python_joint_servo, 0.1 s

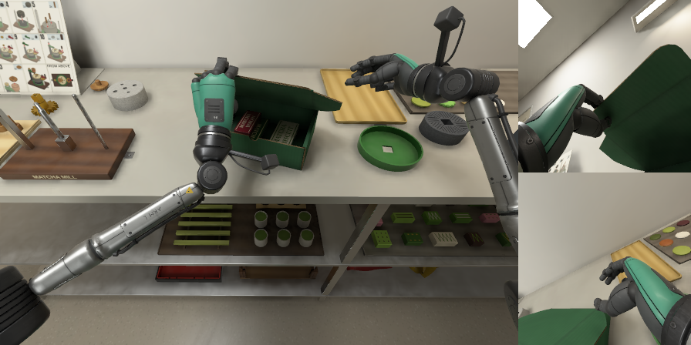R joints 37 31 -9 93 50 -51 60, 673 -217 1029, 41 80 -44, 89 -46 0, 36, tips 15 21 125, 24 72 125, 6 72 125, -10 40 66, -21 39 60. L joints 40 28 -55 101 -80 -53 105, 620 59 1054, 99 -4 -12, -12 0 -99, 1, tips 15 -40 123, 24 -54 126, 6 -57 126, -10 -43 56, -22 -42 51. Torso joints 252. Base. Head 0 41. Camera 135 0 1303, 67 0 -74, 0 -100 0
right.servo_j([0.653, 0.536, -0.152, 1.625, 0.881, -0.886, 1.041])
right.gripper.move(0.036)
right.move_thumb(0.015, 0.021, 0.125)
right.move_index(0.024, 0.072, 0.125)
right.move_middle(0.006, 0.072, 0.125)
right.move_ring(-0.010, 0.040, 0.066)
right.move_little(-0.021, 0.039, 0.060)
left.servo_j([0.695, 0.484, -0.965, 1.757, -1.395, -0.931, 1.827])
left.gripper.move(0.001)
left.move_thumb(0.015, -0.040, 0.123)
left.move_index(0.024, -0.054, 0.126)
left.move_middle(0.006, -0.057, 0.126)
left.move_ring(-0.010, -0.043, 0.056)
left.move_little(-0.022, -0.042, 0.051)
torso.move(0.252)
base.move(0.000, 0.000, 0.000)
head.move(-0.001, 0.722)

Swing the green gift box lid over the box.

right.move_thumb(0.014, 0.021, 0.125)
right.move_little(-0.022, 0.039, 0.059)
left.servo_j([0.642, 0.516, -0.924, 1.916, -1.241, -0.937, 1.638])
left.gripper.move(0.005)
left.move_thumb(0.015, -0.038, 0.123)
left.move_index(0.024, -0.057, 0.126)
left.move_middle(0.006, -0.060, 0.126)
